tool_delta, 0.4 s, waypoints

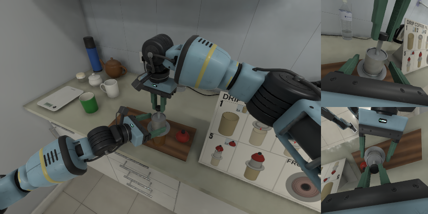R -6 346 400, 0 100 -1, -87 0 50, 23. L -21 417 389, 77 24 59, 61 0 -79, 85. Base. Camera 1441, 0 65 76, 100 0 0

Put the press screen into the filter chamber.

R499500501500500500477 L500500518500500500500
